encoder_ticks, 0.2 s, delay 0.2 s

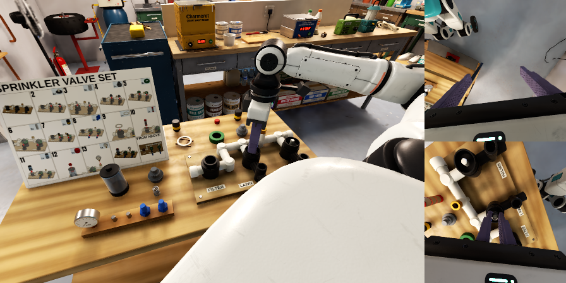R joints 100 101 -96 121 91 -95 0, 298 -464 92, 0 0 -100, -34 94 0, 17. L joints 2 123 19 95 126 -105 15, 346 440 338, 0 0 -100, 0 100 0, 128. Torso joints 371. Base. Head -50 42. Camera 124 -64 487, 48 -57 -67, -77 -64 0
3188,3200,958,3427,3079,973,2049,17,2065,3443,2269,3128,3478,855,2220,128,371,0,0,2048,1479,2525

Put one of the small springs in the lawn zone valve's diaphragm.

3188,3200,958,3427,3079,973,2050,35,2065,3443,2269,3128,3477,855,2220,128,371,0,0,2048,1480,2525
